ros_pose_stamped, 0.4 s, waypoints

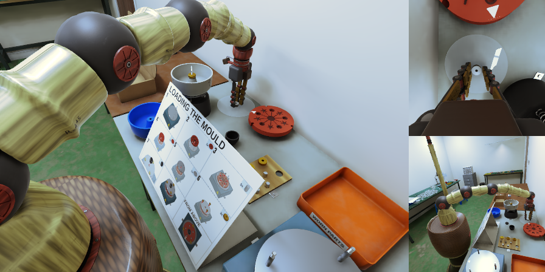R 825 264 26, -1 0 -100, -100 -6 1, 30. Base. Camera 141 -269 613, 49 54 -69, 74 -67 1
pose: {position: {x: 0.8250, y: 0.2645, z: 0.0261}, orientation: {x: 0.727, y: -0.687, z: -0.001, w: 0.004}}
gripper: {position: 0.0299}
base: {forward: 0.0000, left: 0.0000, turn_left: 0.000}

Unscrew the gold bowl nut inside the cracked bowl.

pose: {position: {x: 0.8256, y: 0.2649, z: 0.0336}, orientation: {x: 0.727, y: -0.686, z: -0.002, w: 0.004}}
gripper: {position: 0.0424}
base: {forward: -0.0001, left: 0.0004, turn_left: 0.000}
